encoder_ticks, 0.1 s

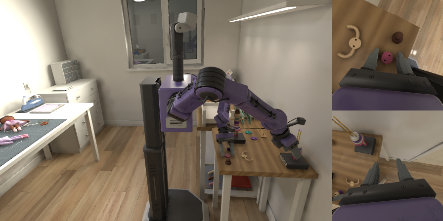R joints 153 46 9 115 97 25 19, 560 -296 965, 54 18 -82, 32 -95 0, 48. L joints 91 20 57 121 34 41 38, 332 -79 799, 14 -54 -83, -97 -24 0, 50. Torso joints 732. Base. Camera 134 -1096 1482, -14 92 -37, 99 13 -5
3790,2571,2151,3356,3154,2327,2261,48,3083,2278,2700,3425,2438,2512,2475,50,732,0,0,2048

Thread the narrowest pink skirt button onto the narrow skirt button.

3790,2571,2151,3356,3154,2327,2261,48,3084,2278,2700,3425,2438,2511,2475,10,732,0,0,2048
